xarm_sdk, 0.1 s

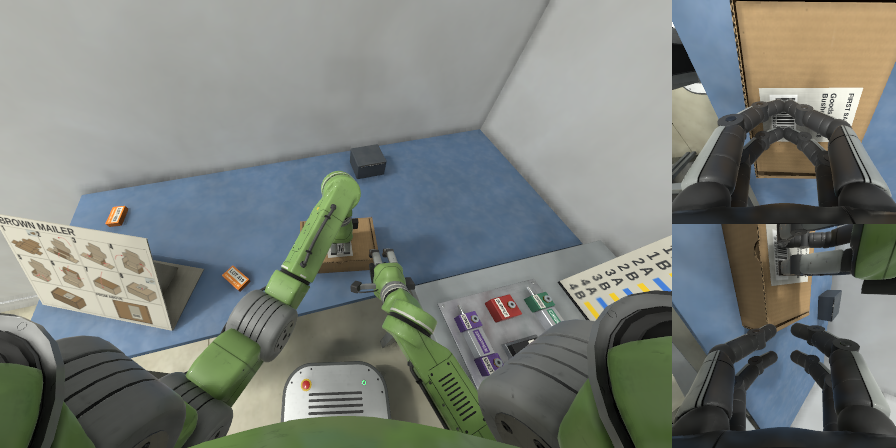R 400 -129 141, 79 3 -61, 61 2 79, 15, tips 18 -16 147, 18 16 147, -18 15 147, -18 -16 146. L 477 -25 92, 0 0 -100, 100 3 0, 0, tips 18 6 145, 18 -7 146, -18 -7 146, -18 6 145. Base. Head -2 56. Camera 103 -3 771, 56 -2 -83, -3 -100 0
right.set_servo_cartesian([400.5, -128.9, 141.1, 127.8, -0.1, 92.1])
right.set_gripper_position(102)
right.move_thumb(17.9, -15.5, 147.0)
right.move_index(18.4, 15.6, 146.6)
right.move_middle(-18.4, 15.2, 146.9)
right.move_ring(-18.4, -16.1, 146.4)
left.set_servo_cartesian([476.6, -24.9, 91.9, -180.0, 0.0, 91.8])
left.set_gripper_position(0)
left.move_thumb(18.5, 6.4, 145.3)
left.move_index(18.4, -6.9, 145.8)
left.move_middle(-18.4, -6.7, 145.6)
left.move_ring(-18.4, 6.1, 145.4)
base.move(0.0, 0.0, 0.0)
head.move(-1.9, 56.0)

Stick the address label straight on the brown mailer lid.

right.set_servo_cartesian([400.3, -128.9, 141.0, 127.7, -0.1, 92.1])
right.move_thumb(17.9, -15.7, 147.1)
right.move_index(18.4, 15.5, 146.9)
right.move_middle(-18.4, 15.5, 147.0)
right.move_ring(-18.4, -16.0, 147.0)
left.set_servo_cartesian([475.6, -25.5, 89.6, -180.0, 0.0, 91.8])
left.move_thumb(18.5, 0.7, 142.4)
left.move_index(18.4, 2.3, 141.3)
left.move_middle(-18.4, 3.3, 141.1)
left.move_ring(-18.4, -3.4, 140.9)
base.move(0.1, 0.0, 0.0)
